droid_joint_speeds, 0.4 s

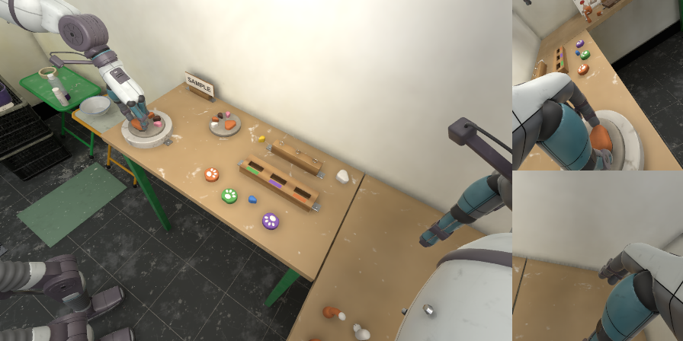R joints 81 46 -47 78 53 -72 21, 894 -395 266, 0 0 -100, 100 1 0, 119, tips 21 -14 152, 30 130 154, 6 130 155. L joints 75 81 -85 123 87 -34 -28, 481 300 65, 0 0 -100, -47 88 0, 24, tips 22 -28 153, 22 -89 155, 9 -56 78. Torso joints 509. Base. Camera 487 -366 610, 35 48 -80, 87 -49 8

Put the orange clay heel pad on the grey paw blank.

[0.00, 0.00, 0.00, 0.00, 0.00, 0.00, 0.00, 0.00, 0.000, 0.000, 0.000, 0.000, 0.000, 0.000, 0.000, 0.000, 0.000, -0.01, -0.02, 0.00, -0.02, -0.02, 0.02, 0.01, 0.92, 0.000, 0.000, 0.000, 0.000, 0.000, 0.000, 0.000, 0.000, 0.000, 0.000, 0.000, 0.000, 0.000]
